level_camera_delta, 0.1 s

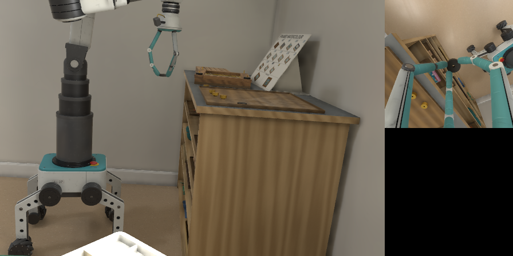R -79 135 1345, 0 100 0, -54 0 84, 22, tips 0 -10 199, 24 14 200, -13 8 199. Base. Camera 1016, 2 23 97, 100 -8 0

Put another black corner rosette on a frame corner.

R501505508500500500485t501506498i477491493m518496494 B500500500
